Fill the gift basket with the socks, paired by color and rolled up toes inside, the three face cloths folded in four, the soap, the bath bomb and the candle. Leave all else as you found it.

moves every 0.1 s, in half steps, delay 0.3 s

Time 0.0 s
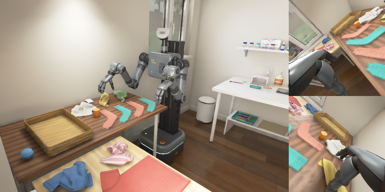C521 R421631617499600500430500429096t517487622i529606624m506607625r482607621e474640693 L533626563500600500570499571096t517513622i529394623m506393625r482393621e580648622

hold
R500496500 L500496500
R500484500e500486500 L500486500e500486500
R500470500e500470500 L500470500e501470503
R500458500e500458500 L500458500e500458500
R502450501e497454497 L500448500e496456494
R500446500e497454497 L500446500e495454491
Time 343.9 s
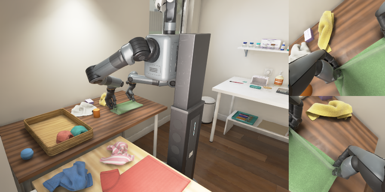C521 R474656622536588468434548558000t515535625i524550625m506551625r487547621e557600592 L441656584537588470568452444000t518458622i525442625m506445623r487448621e431567500

hold
hold
hold
hold
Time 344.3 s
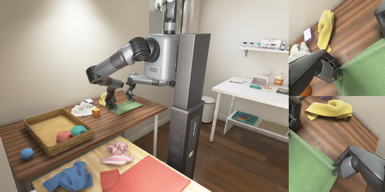C521 R473657623535588469434547558000t515535625i524550625m506551625r487547621e557599592 L441657584536588470568453444000t518458622i525442625m506445623r487448621e431567500

L502500501
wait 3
R500498500508500507500t504524492i499488495m500494497r500501500 L500498500506500507500t500490496
R500498500513500516500t503517495i500494497m500497498r500503500 L500498500511500515500t500491497i499509497m500501500
R501498498514500519500t502505498i500505500m500505499r499507499 L501498498514500519500t500495498i499507498r500498500
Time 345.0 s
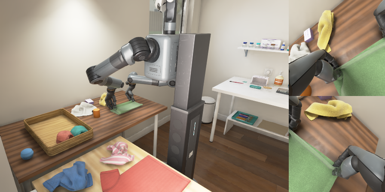C521 R474657623535588469434547558000t515535625i524550625m506551625r487547621e557599592 L441657584536588470568453444000t518458622i525442625m506445623r487448621e431568500

R500498500515500517500t502504499m500502500r499506500 L499496497517500517500t499503501i500502499m500497501r499494500e497502480
R500500500517500517500t502498499i501510500m500507499r499508500 L498498499515500517500t499508502i500498500m500495501r499492500
R498500499515500517500t502499499i500504499m500503499r500504501 L499498502515500517500t498509502
R497498501512500513500t501493499i501508499m500508499r499508500 L499500502512500513500t499511501i501494500m500494500r499494500
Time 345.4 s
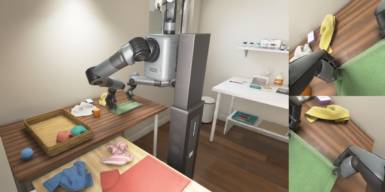C521 R473656623527593476430536561000t515536624i524552625m506554625r487550621e562601590 L441657585528593477572463441000t518458622i525442625m506445623r487448621e431568497

R497498503509500510500t500497500i500502500m500502500r500504500 L497498501509500510500t500505500i500498500m500498500r500498500
R497500503507500509500t500493501i501506501m500506501r499508500 L497498501507500509500t500506500i500495500m500495500r500495500
R497500503507500509500i500503501m500503501r500505500 L497498503507500509500t500502500i500498500m500498500r500497500
R499498502507500509500t500493500i501506500m500506500r499507500 L497498503505500509500t500505500i501494500m500494500r499494500
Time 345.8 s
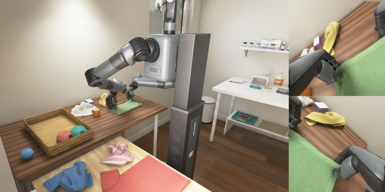C521 R472656624516598486426521564008t517535623i525560624m506560624r486558621e568602586 L440656585517598487575478438011t517467624i525439625m506439624r486439621e431570493

R497498501507500509500t500499500i500501500m500501500r500501500 L497498503505500509500t500502500i500498500m500498500r500497500
R497498503508500507500t500495500i501505500m500506500r500505500 L497500503507500509500t500506500i501494500m500494500r499494500
R497498503506500507500t500498500i500502500m500502500r500502500 L497498501508500507500t500502500i500498500m500498500r500498500
R499492504504500506500t500495500i500505500m500505500r500505500 L497492501506500507500t500505500i500496500m500495500r500496500
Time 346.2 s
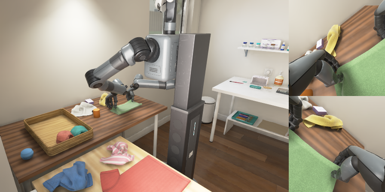C521 R471656625509599492425511565022t517527624i525566625m506566624r486567621e571602584 L439656586510599492577488437022t517473624i525434625m506434624r486434621e432571492

R499484502504500506500t500499500i500501500m500501500r500501500 L497484501504500506500t500502500m500498500r500498500
R499480502505502504500t500496500i500504500m500504500r500504500 L500482500503500503500t500504500i500497500m500497500r500497500
R500482500505502504500t500498500i500501500m500501500r500501500 L500480500503500503500t500502500
R500482500503500503500t500496500i500503500m500503500r500503500 L497482501503500503500t500503500i500498500m500497500r500498500
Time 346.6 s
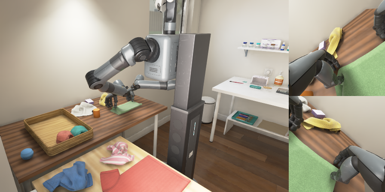C521 R471655625504600496425506565028t517525624i526569625m506569625r485570621e573602584 L438655586505600497577494437029t517476624i526430625m506430624r485430621e432572490

R499482502503498503500r500502500 L497482501503500503500m500498500r500498500e494492498
R499488502 L500488500503500503500i500499500e496492500
L500496500
hold
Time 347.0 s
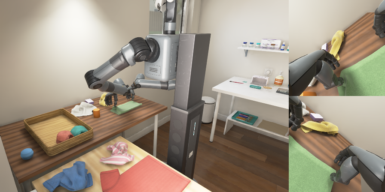C521 R470651626501600500425501566035t517521624i526573625m506573625r485573621e574602583 L438651587502600499577498437036t517480624i526427625m506427624r485427621e431570489

hold
R506484500i500501500m500501500 L501484496500502500500i500499500
R510466502t500499500r500501500 L505468493500506500500m500499500
R513458501 L506460491500508500500
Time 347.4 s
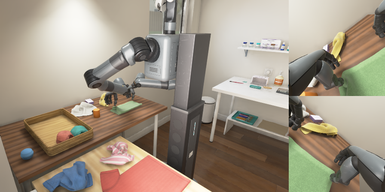C521 R470650626500600500424500566038t517520624i526574625m506574625r485574621e575602583 L437650587500600500577500437038t517480624i526426625m506426624r485426621e431570489

R514460501500502500500 L506460491500508500500t500501500r500499500
R514462501 L503460493500508500500
R513464501 L503464493498506499500
R508476501 L501478496
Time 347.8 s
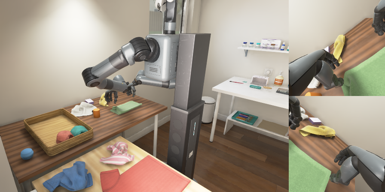C521 R473642626500600500425500566039t517519624i526575625m506575625r485575621e577602583 L438642585500600500574500433039t517481624i526426625m506425624r485425621e429566486

L501492498500502500500
hold
L500500500
L499502502498500499500
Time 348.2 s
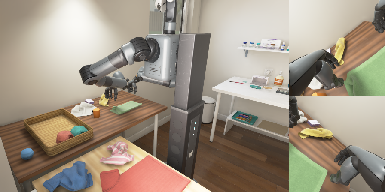C521 R475637626500600500425500566039t517519624i526575625m506575625r485575621e578602583 L439637584500600500572500431039t516481624i526426625m506425624r485425621e428564484

L498516510494500493500e496496520
L495532517487500489500m500501500r500501500
L494540521482500484500
L493540523483500483500t500499500m500500501
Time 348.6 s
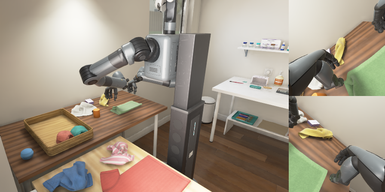C521 R475637626500600500425500566039t517519624i526575625m506575625r485575621e578602583 L439637584501600499572498430039t516481624i526426625m506425624r485425621e427564484

L494538521485500483500i500501500m500501500
L495536519485500483500
L497528512489500489500
L498518506494500493500r500501500
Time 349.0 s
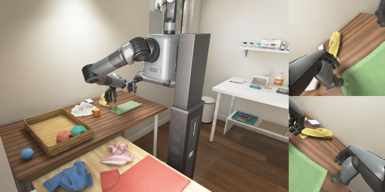C521 R475637626500600500425500566039t517519624i526575625m506575625r485575621e578602583 L437646589513598487571482432039t516481624i526426625m506425625r485426621e428564492

L498516499495500496500t500499500
L500516500497500497500
L500516500497500497500t501495500i500503500m500501500
L500516500495500496500t500499500i500501500m500500501r500501500
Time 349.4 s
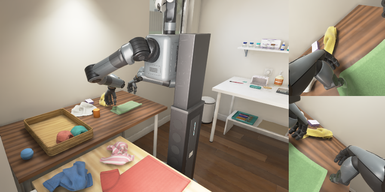C521 R475637626500600500425500566039t517519624i526575625m506575625r485575621e578602583 L437652590521596479569471433037t517480624i526426625m506426624r485426621e430566500

L499514502495500496500m500501500
L499514502497500497500
L498508499497500497500
hold
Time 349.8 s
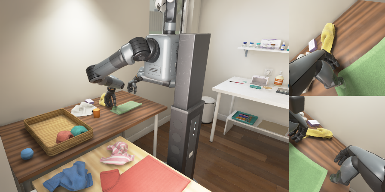C521 R475637626500600500425500566039t517519624i526575625m506575625r485575621e578602583 L437655591524594476568466434035t517478624i526428625m506427625r485427621e431567502

L500500500
hold
hold
hold
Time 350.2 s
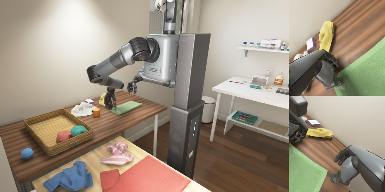C521 R475637626500600500425500566039t517519624i526575625m506575625r485575621e578602583 L437657590525594475567465435035t517479624i526427625m506427625r485427621e431567502

L503500499499500497500t500499500i500501500r500505500
L503500499497500497500t500494499i500504499m500502499r501506500
L503500499495500496500t500495500i500505500m500505500r500504500
L503502499496500494500i500502500m500501500r500503500
L503502499496500494500t500500501m500500501r500502500
L501500498495500496500t500497500i500504500m500504500r500504500e498492510
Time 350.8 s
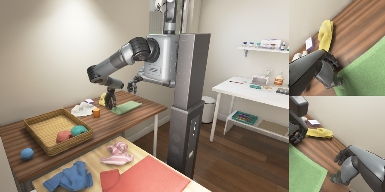C521 R475637626500600500425500566039t517519624i526575625m506575625r485575621e578602583 L437657590527593474566462435030t517476623i526430624m506428624r486432621e431567503

L501500498495500496500t500496500
L501500498496500494500t500495500i500504500m500505500r500505500
L501502498494500493500t500496500i500505500m500505500
L500502500492500493500t500496500m500505500r500505500
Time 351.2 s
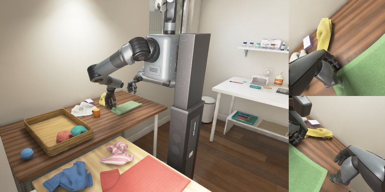C521 R475637626500600500425500566039t517519624i526575625m506575625r485575621e578602583 L438657590531590470565457437022t517472624i525434625m506433624r486436621e431566505

L499500502491500490500t500495500i500505500m500505500
L499500502489500489500t500495500i500505500m500505500r500505500
L499500502489500489500t500495500i500505500m500505500r501506500
L500500500491500490500t500495500i500505500m500505500r501506500
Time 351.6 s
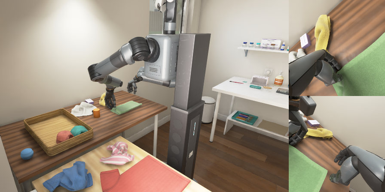C521 R475637626500600500425500566039t517519624i526575625m506575625r485575621e578602583 L438657589536586465562450440012t517467624i525439625m506439625r486441621e432566507

Lt500495500i500505500m500505500r501506499
L500500500t500495500i499505500m500505500r501506499
Lt500495500i499506500m500505500
Lt500495500i499506499m500505500r500503500
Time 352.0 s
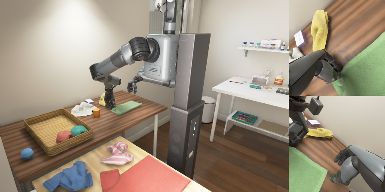C521 R475637626500600500425500566039t517519624i526575625m506575625r485575621e578602583 L438657589542582460558442443002t517462624i524444625m506444625r487447621e433566511

Lt500495499i500503499m500501499
Lt501490497i499507498m500503499
Lt502482493i499511496m500505497
Lt503479492i499514495m500507497
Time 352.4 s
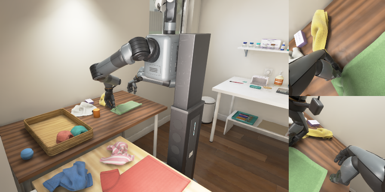C521 R475637626500600500425500566039t517519624i526575625m506575625r485575621e578602583 L438657589542582460558442443000t516459625i524448625m506449625r487452621e433566511

Lt503480492
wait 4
L501492496502500505500
L502482494507500509500
L502478494511500511500
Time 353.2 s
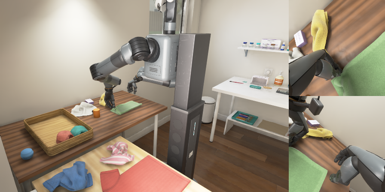C521 R475637626500600500425500566039t517519624i526575625m506575625r485575621e578602583 L438657589542582460558442443000t515456624i524449625m506450625r487453621e433566511

L502480494511500511500
L503480493511500511500
L502480494511500511500e486488475
L502480494511500511500
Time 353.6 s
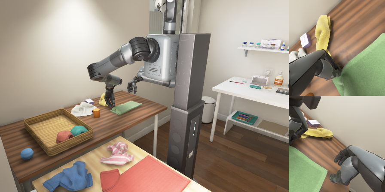C521 R475637626500600500425500566039t517519624i526575625m506575625r485575621e578602583 L439653589535587466563451439000t516456624i524449625m506450625r487453621e430564505

L502480494509500510500
L501488496t501501500i500500499m500499500r500496500
L501496498501500503500
L500500500t501501500i500500499m500499500
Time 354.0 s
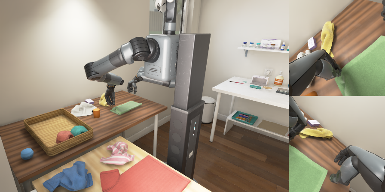C521 R475637626500600500425500566039t517519624i526575625m506575625r485575621e578602583 L439650588529592472566460436000t516456624i524449625m506450625r487453621e428562501

Lt501499499
Lt500498499i500502500
Lt500497498m500501499
Lt501496499i500503499
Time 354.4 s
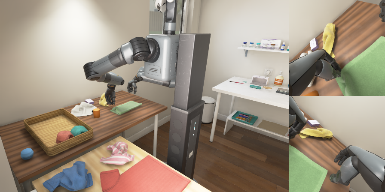C521 R475637626500600500425500566039t517519624i526575625m506575625r485575621e578602583 L439649587527593473567462436000t516459624i524447625m506449625r487449621e428562500

Li500504498
Lt501495499
Lt501496499i500503499m500501500
R499498502500498500500 L504496500502508501500t501497499i500502500r500499500
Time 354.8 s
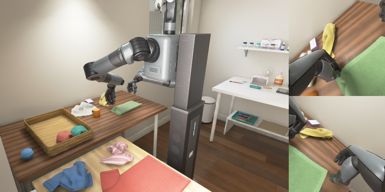C521 R475637626500600500425500566039t517519624i526575625m506575625r485575621e578602583 L439649587527593473567462436000t516458623i524448625m506449624r487449621e428562500

R502498505500492500500 L512492503506520502500t500501500i500499500m500498500r500497500
R504496506500488500500 L518490503509528504500t500505500i500495500m500495500r500495500
R504496506499488502500 L522488504509530504500t500509500i501492500m500491501r499492500
R504494506499488502500e512492520 L522488504509530504500t500505500i500496500m500496500r500496500
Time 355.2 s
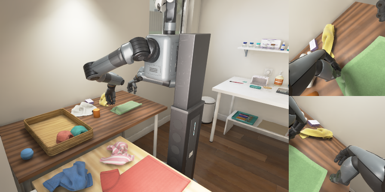C521 R475637627500600500424500565039t517519624i526575625m506575625r485575621e578602584 L439648587525593473564463433000t516458623i524447625m506449625r487448621e428562499

R504496506500488500500 L520488504509530504500t501507500i501494500m500493500r499493500
R503496508500490500500 L520490504509532504500t501503500i500498499m500497499r500497500
R503496508500490500500 L518490503509532504500t500506500i501494500m500494500r499494500
R505496509500488500500 L519490501509530504500t500503500i500497500m500497500r500497500e493486495
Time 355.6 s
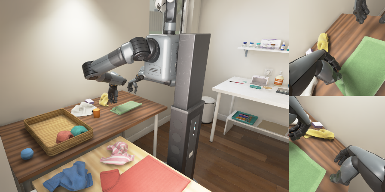C521 R476636628500600500418500558039t517519624i526575625m506575625r485575621e580601587 L444646588517595475548470417007t516465624i525441625m506442625r486442621e427561497

R506496507500488500500 L521488502507530503500t500506500i501494500m500494500r499494500
R504496506500488500500 L520488504507530503500m500496500r500496500
R504496506500488500500 L518490503509530504500t500506500i501495500m500495500r500495500
R504496506498488499500 L520494504509530504500
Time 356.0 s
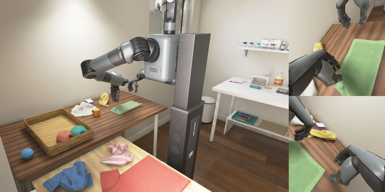C521 R477635630500600500413500550039t517519624i526575625m506575625r485575621e583599591 L448643589507597479525478406019t517471624i525435625m506435625r486435621e425558495

R503494508500488500500 L520504504508532501500t500505500i500496500m500495500r500496500
R502494507500488500500 L522510504507534498500t500504500i500496500m500496500r500496500
R502496505500488500500 L522510504505534498500t500504500i500496500m500496500r500495500
R504496506500488500500 L522512504505534498500t500504500i500496500m500496500
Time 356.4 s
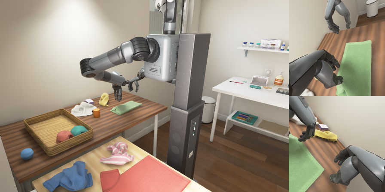C521 R477634631500600500410500543039t517519624i526575625m506575625r485575621e584598594 L452642590501599484506484401029t517476623i526431625m506431625r485430621e424557495

R504496506500488500500 L521510506507534498500t500504500i500496500m500496500r500496500
R502496505500488500500 L522512504508532497500t500504500i500496500m500496500r500496500
R502496505499488502500 L521510506508532497500t500504500i500496500m500497500r500496500e497478529
R502496505499488502500 L521512506507534498500t500504500i500496500m500496500r500496500
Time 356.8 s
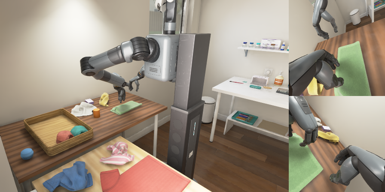C521 R478633633500600500406500533039t517519624i526575625m506575625r485575621e586595598 L457645591499599489477489403040t517481623i526425625m506425625r485425621e424554498

R502496505500488500500 L521510506507534498500t500504500i500497500r500497500
R504496506500488500500 L522512504505534498500t500504500i500496500m500496500r500496500
R504496506500488500500 L522510504505534498500t500504500m500497500
R503498503500490500500 L517518505505528498500
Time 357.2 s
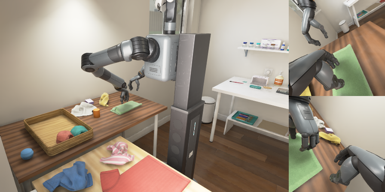C521 R478632633499600500403500525039t517519624i526575625m506575625r485575621e587594600 L461647593498600494456494410048t517485623i526421625m506421625r484420621e424551502

R501500503500492500500 L509536504503520499500
L506536500500512500500e516502536
L503518499
hold
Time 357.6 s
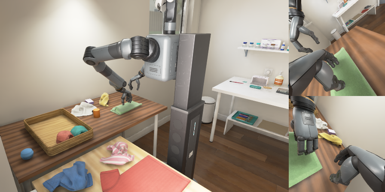C521 R479632635500600500402500517039t517519624i526575625m506575625r485575621e587592603 L465651594499600499437499422055t517489624i527418625m506418625r484417621e425543513

hold
hold
L499502502
L499504502
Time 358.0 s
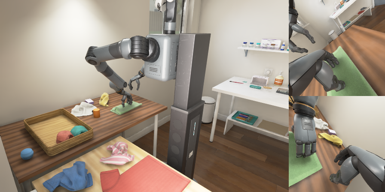C521 R479632635500600500401500516039t517519624i526575625m506575625r485575621e587591604 L465655594499600499434498425055t517490624i527418625m506417625r484417621e427544518

L500506500
L501506498
L503506499
L502506501
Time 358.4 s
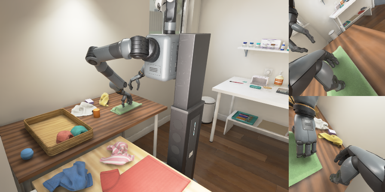C521 R479632635500600500401500516039t517519624i526575625m506575625r485575621e587591604 L465655594499600499434498425055t517490624i527418625m506417625r484417621e427544518

L500508500
L498508499
L498506499
L500506500
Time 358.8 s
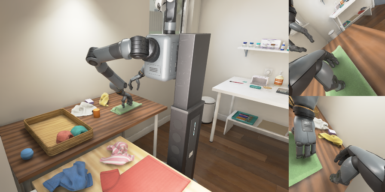C521 R479632635500600500401500516039t517519624i526575625m506575625r485575621e587591604 L465657594499600499434498425055t517490624i527418625m506417625r484417621e427545518

L500506500
L500508500e500510494
L498510499m500499500e500516489
L498500499i500499500e500498500
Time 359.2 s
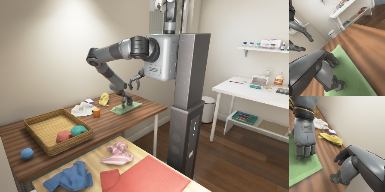C521 R479632635500600500401500516039t517519624i526575625m506575625r485575621e587591604 L465658594499600499434499425056t517490623i527417625m506417625r484417621e428546519

Le500490504
L500502500
Lt501499500
Li500499500
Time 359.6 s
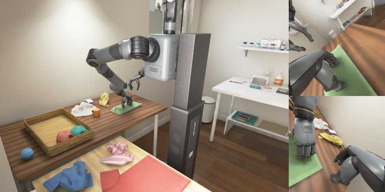C521 R479632634500600500401500516039t517519624i526575625m506575625r485575621e587591604 L465658594499600499434499425056t517490623i527417625m506417624r484417621e428547518

hold
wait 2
L498504499503500499500
hold
L498504499m500499501
